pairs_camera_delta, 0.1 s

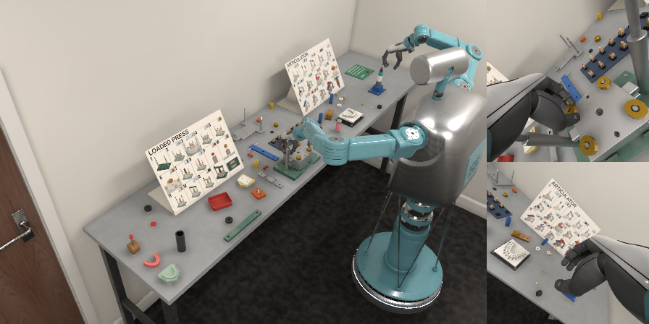R 744 -486 2266, 0 76 65, -75 -43 51, 29, tips 15 25 124, 23 69 125, 7 69 125. L 207 -50 2075, 0 77 64, 74 43 -52, 16, tips 18 -33 123, 24 -64 125, 6 -64 125. Base. Camera 1388, 0 -76 -64

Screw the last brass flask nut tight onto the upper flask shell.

R: position x=+0 y=+0 z=+0 grip=-1 thumb thumb_x=+0 thumb_y=+1 thumb_z=+0 index index_x=+0 index_y=+0 index_z=+0 middle middle_x=+0 middle_y=+0 middle_z=+0 | L: position x=+0 y=+0 z=+0 rotation rx=+0.0 ry=-11.3 rz=-9.9 grip=+1 thumb thumb_x=+0 thumb_y=+0 thumb_z=+0 index index_x=+0 index_y=+0 index_z=+0 middle middle_x=+0 middle_y=+0 middle_z=+0 | base forward=+0 left=+0 turn_left=+0.0
